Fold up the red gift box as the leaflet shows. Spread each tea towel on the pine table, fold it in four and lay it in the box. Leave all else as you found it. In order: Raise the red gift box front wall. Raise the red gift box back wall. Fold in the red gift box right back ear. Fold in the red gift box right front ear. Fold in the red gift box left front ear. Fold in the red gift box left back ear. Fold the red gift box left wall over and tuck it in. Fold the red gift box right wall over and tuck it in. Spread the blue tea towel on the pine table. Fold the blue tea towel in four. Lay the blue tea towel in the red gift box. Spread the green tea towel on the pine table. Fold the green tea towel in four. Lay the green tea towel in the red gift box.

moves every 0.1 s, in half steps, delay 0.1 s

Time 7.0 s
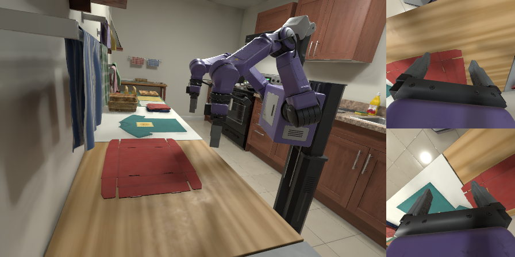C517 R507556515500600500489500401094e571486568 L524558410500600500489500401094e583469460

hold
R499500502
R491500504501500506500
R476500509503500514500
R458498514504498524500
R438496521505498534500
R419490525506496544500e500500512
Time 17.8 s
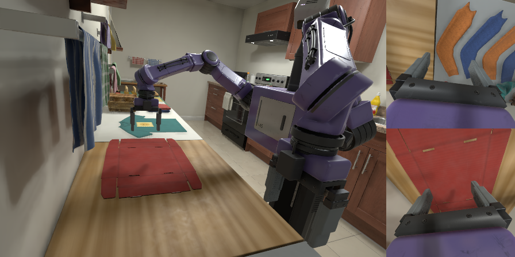C517 R458569451504599487595500530094e518493510 L548558321500600500530500405094e581469390

hold
R500500500
hold
hold
R493508496500500500497 L501502510500504500500
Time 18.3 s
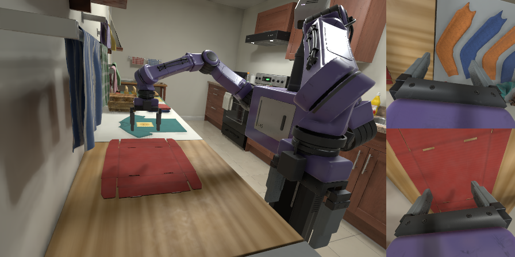C517 R458569450504599487595500530094e518493509 L549558321500600500531500405094e582469390

R486516492500500500493 L500502523500510500500
R477526488 L500504535500516500500
R472532485500500500490 L498504541500518500496
R468540483 L500504545500520500500
R469546481500500500486 L500506549499522502500e526490530
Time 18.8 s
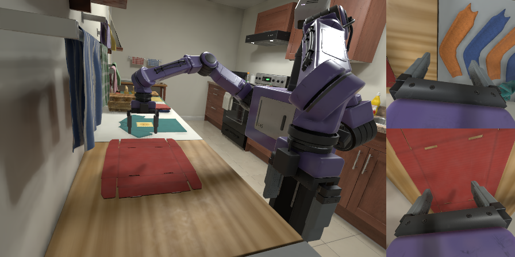C517 R454573448505599487595500530094e515498505 L548559327500600500523500403090e584468395

R471550482 L501506552499524502500e537486523
R474554484499498502497 L500506557500524500500e543482517
R478556486 L499506558500526500500e541486518
R481558488499500502496 L498508560500526500497
R485556491 L498508548500522500500
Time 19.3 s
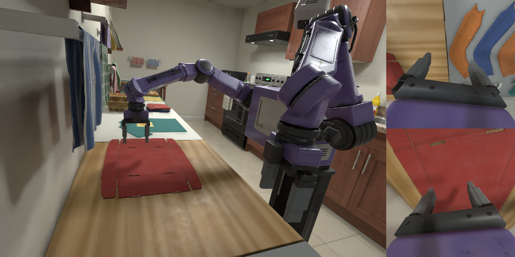C517 R449583445505599487595500531073e511507499 L548560338499600499506499400089e591465400

R489550495 L499506532500514500500e510500522
R493534496
hold
hold
R500502500
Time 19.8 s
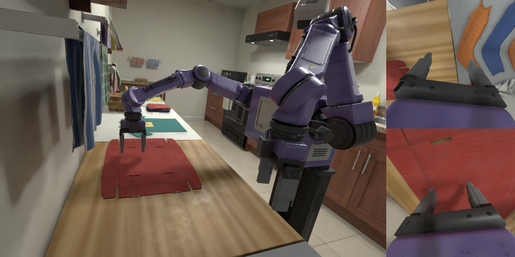C517 R447591444504599487595500531073e510511497 L548561343499600499498499400087e592465402

hold
hold
R500512500500498500497
R500520500
R500524500
R500518500
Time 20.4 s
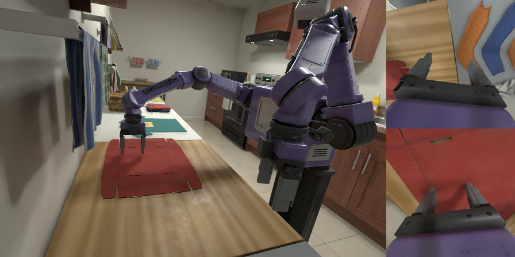C517 R447594444504599487595500531070e510513496 L548561343499600499498499400087e592465402

R500514500
R500512500
R500510500
R500510500
hold
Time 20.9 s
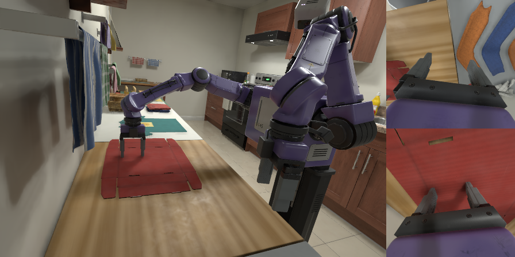C517 R447596444504599487595500532070e510514496 L548561343499600499498499400087e592465402

hold
hold
R510508495
R522508488
R534508479
R541508471
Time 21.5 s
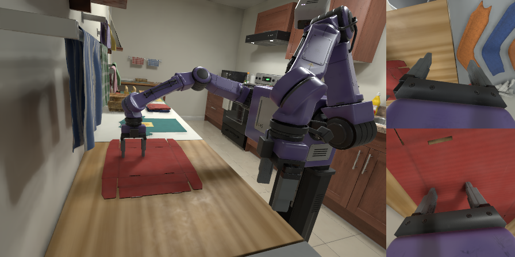C517 R449596443504599487595500532070e510512496 L548561343499600499498499400087e592465402

R546508467
R550508465
R555508464
R556508462
R560508460
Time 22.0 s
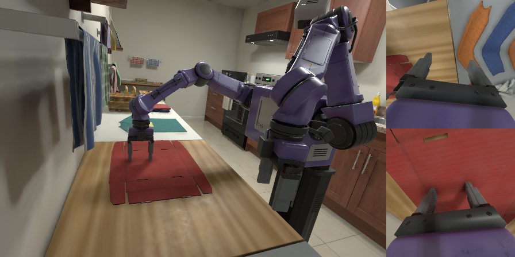C517 R459596436504599487595500532070e512507495 L548561343499600499498499400087e592465402

R563508459
R563508459
R563508459
R563508459
R560508460
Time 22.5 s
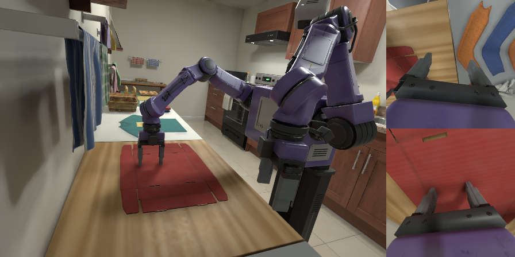C517 R471596428504599487595500532070e515501492 L548561343499600499498499400087e592465402

R560508460e510486483
R556508462
R553508464
R549508467
R544508471
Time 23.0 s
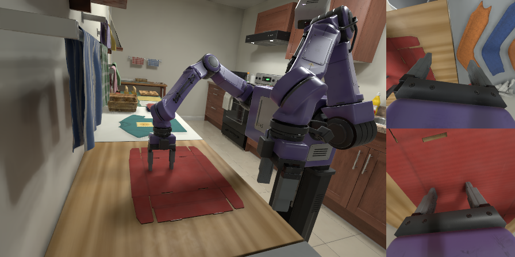C517 R481596421504599487595500532070e518498488 L548561343499600499498499400087e592465402

R539508475
R527508484
hold
hold
hold
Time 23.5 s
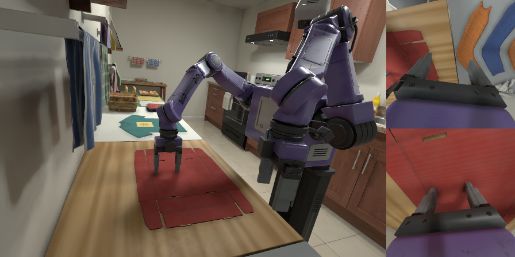C517 R486596418504599487595500532070e519496486 L548561343499600499498499400087e592465402

hold
L501504503501502498500
L503516514502506492500e497500493
L507536530503514483500e493500484
L512554550507522474500e489500472
R504508498 L516568569507532466500e485500460
L520574585507542462500e482500449
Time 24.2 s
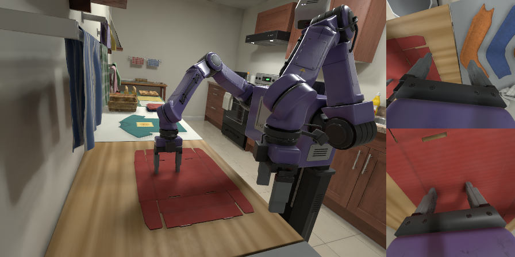C517 R486596418504599487595500532070e519497486 L550567349509600501489502401087e591465399

L522576598507552462500e480502441
L518572608507560466500e478504433
L510564617507568474500e478508425
L499552624506572483500e480512422
L487536628508576495500e483514421
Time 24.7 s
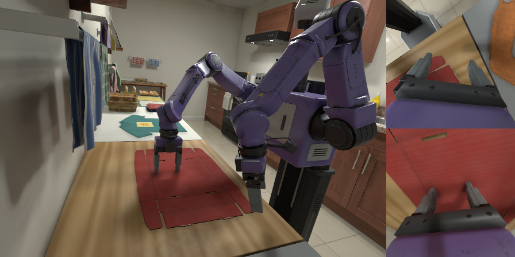C517 R486596418504599487595500532070e519496486 L553582370533594496453513413087e586466385

L473520631508574510500e486516421
L462504634512570522500e490518421
L453488633516564531500e492520425
L450472627517556537500e495520431
L452460616519546538500e498518438
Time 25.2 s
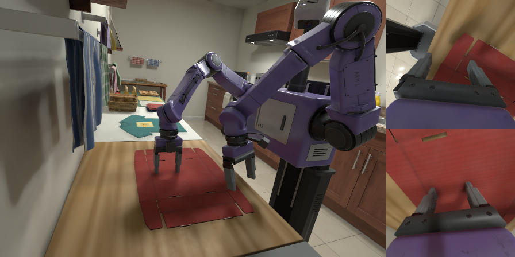C517 R486596418504599487595500532070e519496486 L547584397519597488416510447087e584470371

L457456600517536537500e500518446
L464458581516526531500e502516459
L474466557514518523500e503512469
L483478534510510514500e503506480
Le502504489
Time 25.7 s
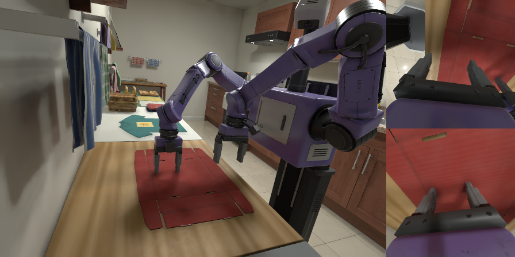C517 R486596418504599487595500532070e519496486 L539576415495600496405494468087e584472363

hold
hold
L498500499500500500500
hold
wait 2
L500516500500500500496
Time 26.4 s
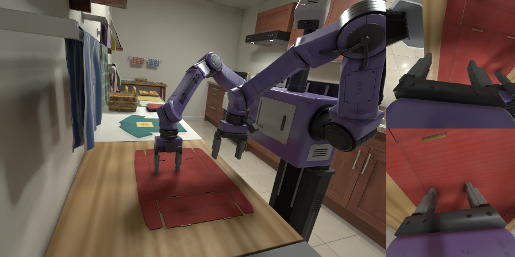C517 R486596418504599487595500532070e519497486 L539575416493600498405493469087e584473362

L500532500500500500491
L501552503
L498562503500500500496
L498568503
L498568503500500500496e457520528
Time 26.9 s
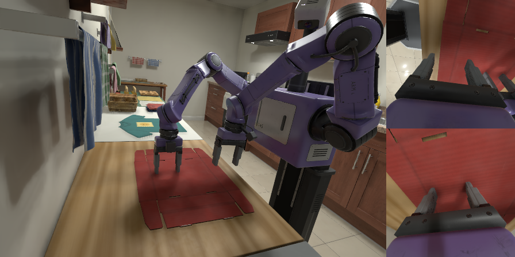C517 R486596418504599487595500532070e519497486 L538585417494600498405493469074e578474367

L498562503e460520527
L499554502e465518523
L499540502
L500526500
L500516500
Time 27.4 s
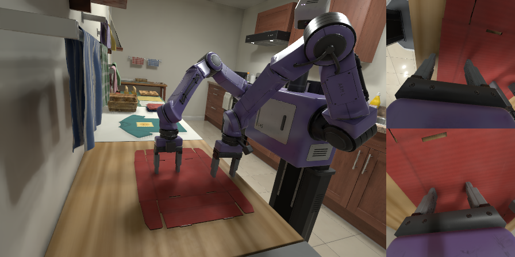C517 R486596418504599487595500532070e519496486 L538595417494600498405493469070e572478371

L501510498
L500508500
hold
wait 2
L494502499
L490502496
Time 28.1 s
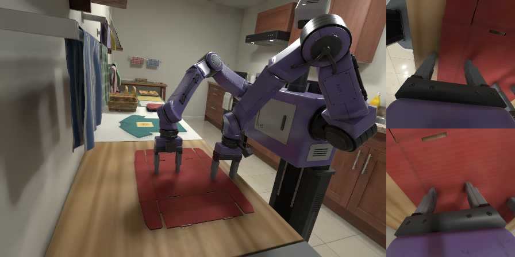C517 R486596418504599487595500532070e519496486 L538597417494600498405493469070e571478372

L486502496
L486502496
L489502495
L490502496
hold
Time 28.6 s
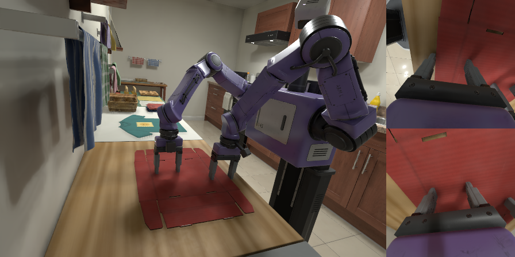C517 R486596418504599487595500532070e519497486 L537597417494600498405494469071e570479371

hold
L492498498
L492492498
L492488498
L494482499
